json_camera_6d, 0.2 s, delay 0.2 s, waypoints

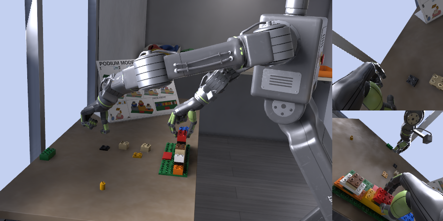R 57 83 1380, -8 96 28, -99 -10 5, 26, tips 15 26 124, 24 67 125, 6 66 124, -10 43 56, -22 41 51. L -251 79 1388, -7 96 28, 80 22 -56, 28, tips 16 -17 107, 16 -77 108, 6 -43 74, -10 -41 66, -21 -39 60. Base. Camera 1293, 6 -96 -27
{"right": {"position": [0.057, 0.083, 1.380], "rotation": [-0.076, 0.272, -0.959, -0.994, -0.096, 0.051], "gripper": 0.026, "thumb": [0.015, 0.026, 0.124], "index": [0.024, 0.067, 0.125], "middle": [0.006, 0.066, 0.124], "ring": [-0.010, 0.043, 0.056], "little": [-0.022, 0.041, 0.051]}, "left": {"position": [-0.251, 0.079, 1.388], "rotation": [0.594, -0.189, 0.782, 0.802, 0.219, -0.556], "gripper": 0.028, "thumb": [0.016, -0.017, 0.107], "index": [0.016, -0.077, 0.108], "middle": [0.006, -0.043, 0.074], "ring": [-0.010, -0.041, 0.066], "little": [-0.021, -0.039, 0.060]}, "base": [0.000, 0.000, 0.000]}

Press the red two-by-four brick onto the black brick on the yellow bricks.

{"right": {"position": [0.057, 0.083, 1.380], "rotation": [-0.077, 0.277, -0.958, -0.995, -0.089, 0.054], "gripper": 0.027, "thumb": [0.015, 0.024, 0.124], "index": [0.024, 0.069, 0.125], "middle": [0.006, 0.069, 0.125], "ring": [-0.010, 0.043, 0.056], "little": [-0.021, 0.041, 0.052]}, "left": {"position": [-0.252, 0.080, 1.388], "rotation": [0.597, -0.190, 0.779, 0.800, 0.218, -0.560], "gripper": 0.028, "thumb": [0.016, -0.017, 0.107], "index": [0.016, -0.077, 0.107], "middle": [0.006, -0.043, 0.074], "ring": [-0.010, -0.041, 0.066], "little": [-0.021, -0.039, 0.060]}, "base": [0.000, 0.000, -0.001]}
